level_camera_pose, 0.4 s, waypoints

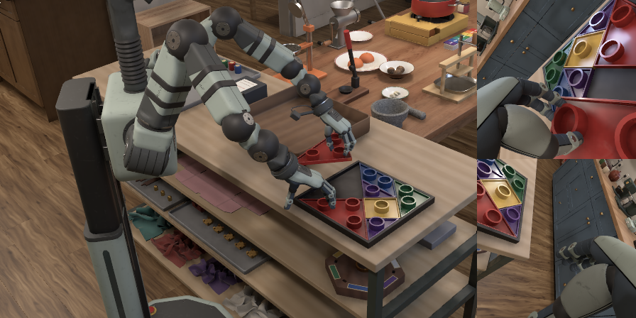R 90 834 1120, 0 100 0, 99 0 10, 81, tips 13 -10 103, 18 89 104, 3 90 105, -11 90 102. L 210 926 1494, 3 100 0, -81 2 58, 30, tips 16 -22 105, 22 -66 106, 2 -63 105, -8 -34 56. Base. Camera 1039, -5 53 85, 100 9 0
R523709530500600500599500510081t500500500i500500500m500500500r500500500 L553731624503600500419502558030t500500500i500500500m500500500r500500500 B500500500

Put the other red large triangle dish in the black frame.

R523709530500600500599500511081 L558738604503600499426503568015t502472490i498514497m501512496
